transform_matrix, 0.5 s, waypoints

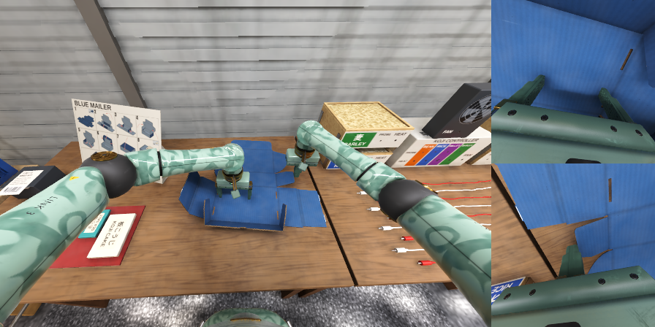R 590 -211 49, 2 -2 -100, 6 100 -2, 0. L 509 43 15, 0 0 -100, 8 100 0, 103. Base. Head 0 46. Camera 148 0 567, 70 0 -72, 0 -100 0
right matrix: -0.998 0.061 0.016 0.590 0.060 0.998 -0.020 -0.211 -0.017 -0.019 -1.000 0.049; gripper: 0.000
left matrix: -0.997 0.076 0.002 0.509 0.076 0.997 0.000 0.043 -0.002 0.000 -1.000 0.015; gripper: 0.103
base: 0.000 0.000 0.000
head: 0.001 0.802

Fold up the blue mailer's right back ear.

right matrix: -0.998 0.058 0.016 0.591 0.058 0.998 -0.011 -0.222 -0.017 -0.010 -1.000 0.023
left matrix: -0.997 0.078 -0.002 0.508 0.078 0.997 -0.002 0.044 0.002 -0.002 -1.000 0.003; gripper: 0.104
